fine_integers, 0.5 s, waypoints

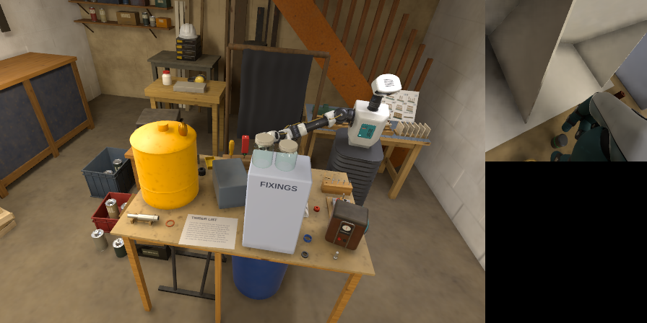R 507 -543 27, 0 0 -100, 74 67 0, 17, tips 15 24 125, 15 69 126, 6 43 75, -10 40 66, -21 39 59. Base. Camera 1836 -363 1038, -79 -21 -57, -30 95 5
50688,-54299,2699,12752,28684,-25,1749,1509,2379,12476,1548,6916,12578,613,4340,7452,-994,4019,6641,-2095,3874,5936,0,0,0

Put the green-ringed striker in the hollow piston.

50764,-54354,2692,12752,28687,-27,771,1509,3079,12476,1548,6316,12578,607,4338,7476,-992,4054,6586,-2062,3876,5934,-6,-3,1
